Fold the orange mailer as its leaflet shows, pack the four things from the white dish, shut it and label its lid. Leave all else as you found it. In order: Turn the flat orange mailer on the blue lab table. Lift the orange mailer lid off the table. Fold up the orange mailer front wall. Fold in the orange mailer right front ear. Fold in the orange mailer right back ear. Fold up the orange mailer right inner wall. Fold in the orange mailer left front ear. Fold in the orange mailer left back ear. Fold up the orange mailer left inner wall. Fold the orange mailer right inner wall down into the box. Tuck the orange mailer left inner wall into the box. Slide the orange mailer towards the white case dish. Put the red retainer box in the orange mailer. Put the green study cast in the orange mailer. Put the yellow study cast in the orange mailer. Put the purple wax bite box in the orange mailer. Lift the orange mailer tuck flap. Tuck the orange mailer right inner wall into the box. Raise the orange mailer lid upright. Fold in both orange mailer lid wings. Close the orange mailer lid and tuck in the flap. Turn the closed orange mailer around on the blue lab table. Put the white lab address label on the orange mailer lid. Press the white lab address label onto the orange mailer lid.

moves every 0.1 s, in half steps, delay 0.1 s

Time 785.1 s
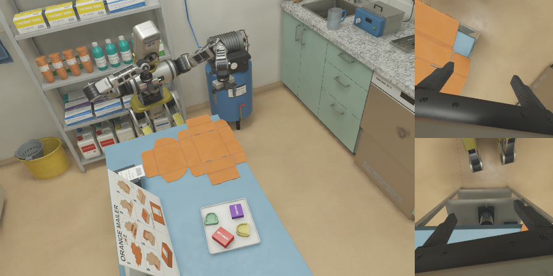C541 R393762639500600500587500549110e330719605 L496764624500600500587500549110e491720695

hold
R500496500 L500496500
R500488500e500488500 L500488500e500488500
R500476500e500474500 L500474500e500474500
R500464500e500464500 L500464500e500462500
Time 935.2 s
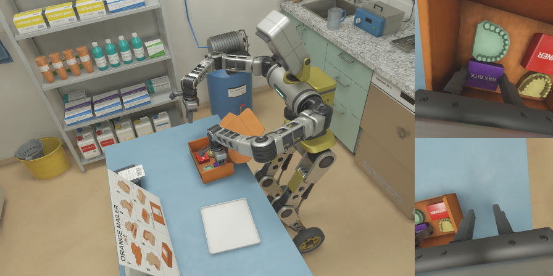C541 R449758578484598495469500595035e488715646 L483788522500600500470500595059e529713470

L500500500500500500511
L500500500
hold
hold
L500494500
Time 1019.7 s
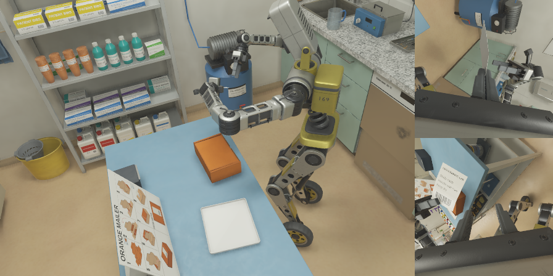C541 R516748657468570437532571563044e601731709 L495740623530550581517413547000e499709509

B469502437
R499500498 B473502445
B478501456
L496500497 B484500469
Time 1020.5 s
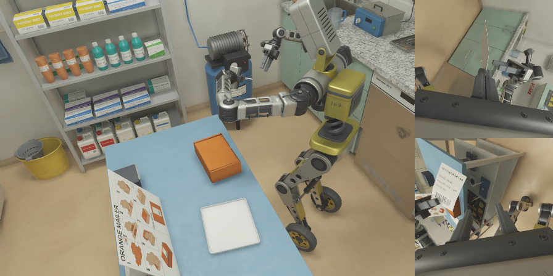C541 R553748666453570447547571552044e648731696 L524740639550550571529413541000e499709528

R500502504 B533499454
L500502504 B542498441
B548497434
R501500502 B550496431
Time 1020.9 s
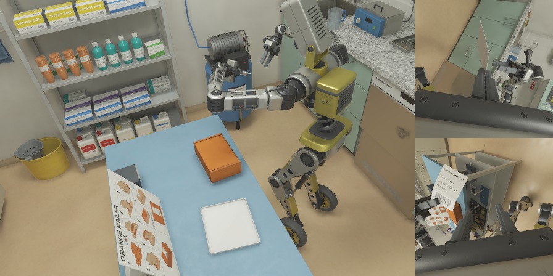C541 R556748686445570455554571545044e656731702 L523740663560550563534413536000e480709563

B548497433
B543497440
B535498451
B524499465
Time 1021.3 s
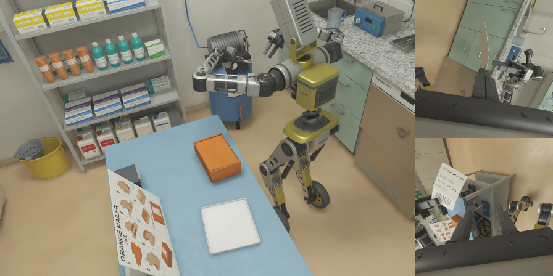C541 R565748710438570466562571533044e666731706 L528741694571550550541413529000e467709601

B512500482
R497498495 L499498494 B507500500
B515500516
B530501530
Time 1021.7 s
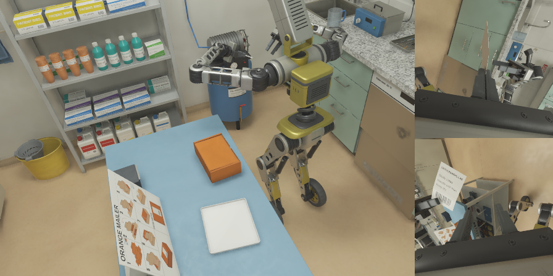C541 R567747716436570468563571531044e664731710 L529740701573550547542413527000e464709608

B545502541
R496504505 L495502503 B555502549
B559502553
B556503552
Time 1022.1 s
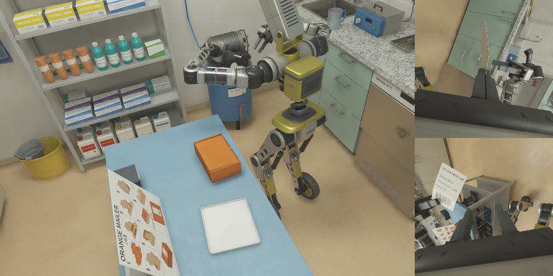C541 R546748727440570462559571538044e646731730 L510740708567550555539413532000e457709608

B549503545
B538502535
B523500522
R504498498 L504500500 B508500509
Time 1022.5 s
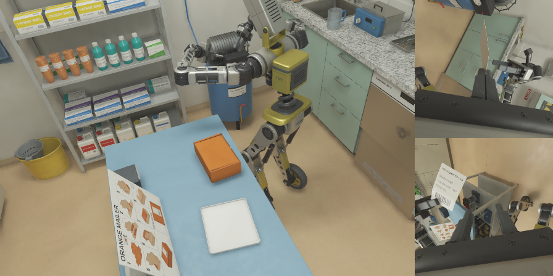C541 R516748738447570453553571546044e613731756 L483741715558550564533413537000e445709607

R505496497 L506498499 B499500505
B498500512
B499500522
L496502500 B500500531
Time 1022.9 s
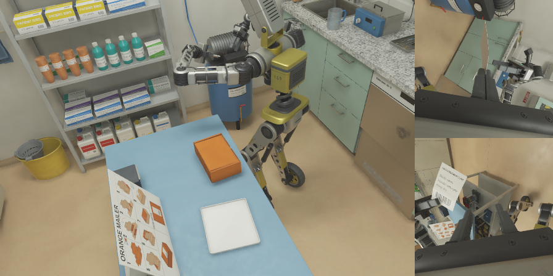C541 R513747737448570452552571548044e609731758 L481740712556550566532413538000e447709603

B500500539
R499500498 B501500547
B501500553
B501500559
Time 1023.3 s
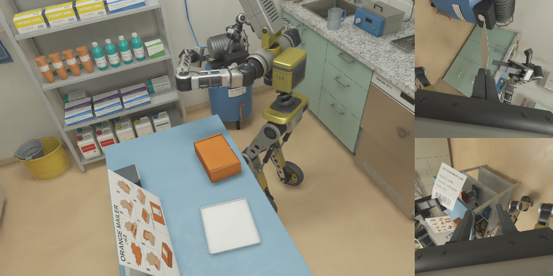C541 R501748729454570446545571554044e592731762 L472740701548550572527413542000e452709587

B500500565
B500500571
R499500498 L499500498 B500500575
B500500578
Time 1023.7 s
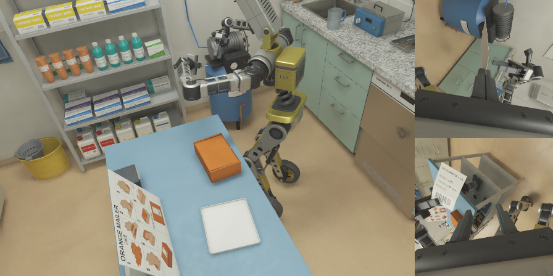C541 R486748716464570438536571561044e573731764 L463740683534550579520413546000e461709570

B500500580
B500500582
B500500583
B500500583
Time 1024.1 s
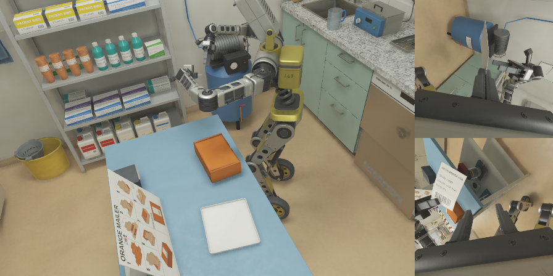C541 R468748690482570431518571568044e535731760 L454741653512550586506413550000e487709540

B500500582
B500500580
B500500576
B500500573
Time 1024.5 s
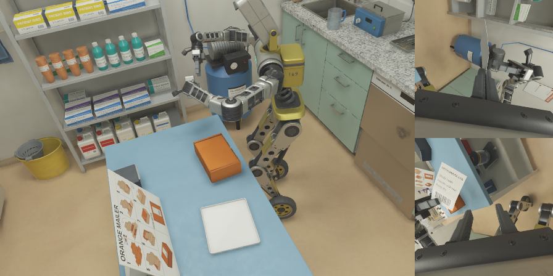C541 R458748664500570429501571570044e506731748 L454741624490550586494413550000e512709523

B500500568
B500500563
B500500557
B500500551
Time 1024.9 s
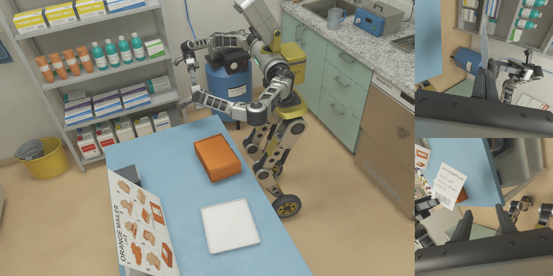C541 R455748644512570430488571569044e490731737 L458741604475550583485413548000e530709516

B500500543
R499500503 L501500502 B500500535
B500500527
L499500503 B500500519
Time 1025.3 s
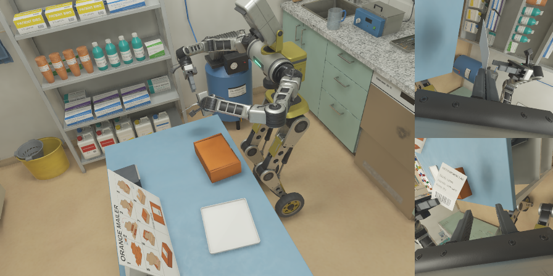C541 R455748629522570432479571567044e478731726 L464740589464550579479413545000e547709512

B500500511
R499500503
hold
hold
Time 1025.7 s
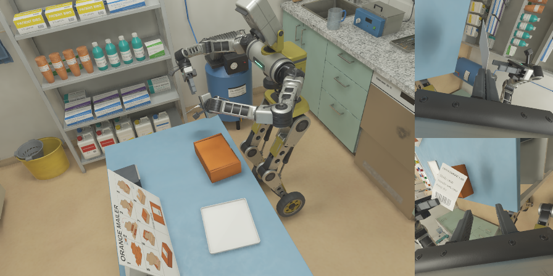C541 R455748625524570433476571566044e474731722 L466741586461550577477413545000e552709512

hold
hold
R500500513 L522512455500480500500
R500500527 L546526409500462500500
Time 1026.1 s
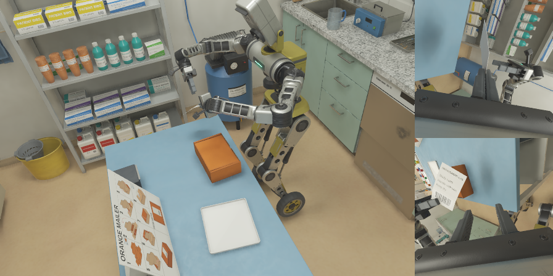C541 R455748625524570433476571566044e475731723 L465740586461550577477413545000e552709512

R502498530 L558528390500454500500
R502500530 L557530392500454500500
R498502532 L556530393500454500500
R500502531 L557530392500456500500
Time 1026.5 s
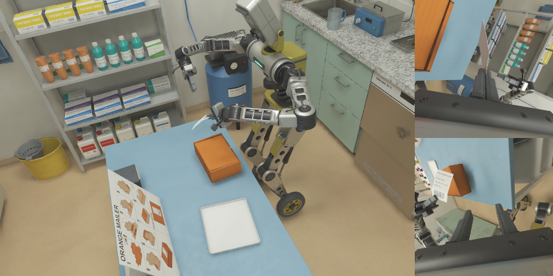C541 R455748632524570433476571566044e478730729 L478747562437550559463413534000e584712507

R502500530 L557530391500456500500
R501500529 L554530399500458500500
R500500518 L535518437500474500500
L511506478
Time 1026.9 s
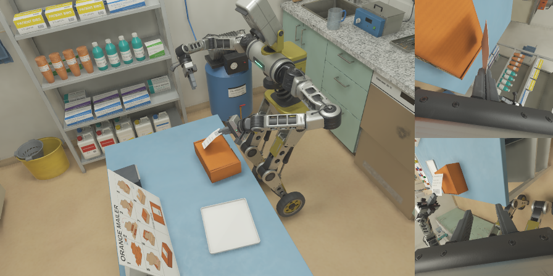C541 R456748638524570433476571566044e482729733 L489753540421549537455413521000e605716512

hold
L498500501499500498500
L500500500
hold
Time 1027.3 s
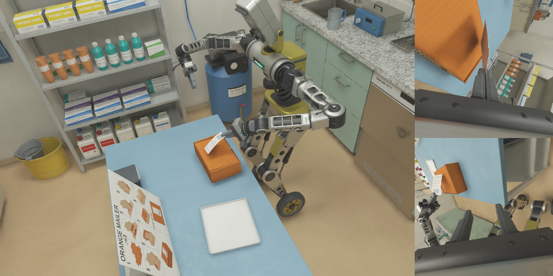C541 R456748638524570433476571566044e482729733 L490753539421550536454413520000e604716512

R501502493
R508506453499500503500 L500504500501500502500
R515510410496500506500 L500510500
R518512385494498505500e457520428 L501514497501500502500
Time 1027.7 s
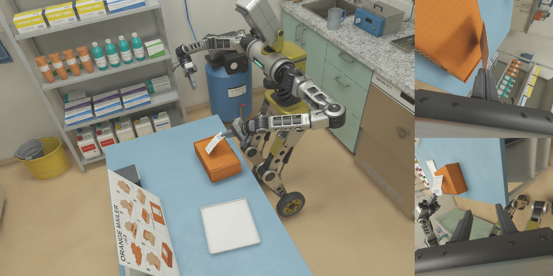C541 R457749632523570433475571566044e477731727 L490754539421549535455413520000e604716512

R520512384494498505500e458516422 L500512500501500502500
R520512384494500505500e463516418 L500510500
R520514384496500505500 L500510500501500502500
R518514385496500505500 L499512498502500504500
